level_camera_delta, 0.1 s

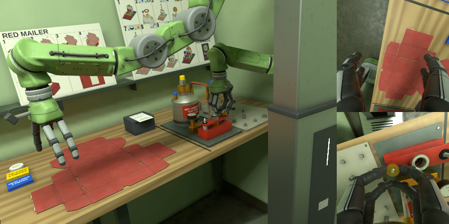R 194 373 1057, 0 100 0, -94 0 -35, 20, tips 18 -18 146, 18 18 146, -18 5 141, -18 -4 141. L -344 279 618, 0 100 0, -74 0 68, 126, tips 18 74 147, 18 -74 147, -18 -74 147, -18 74 147. Base. Camera 458, -4 31 95, 99 12 0

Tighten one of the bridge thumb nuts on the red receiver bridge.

R499499502500503500486t500535480i500453468m500469478r500532478 L500500500 B500500500
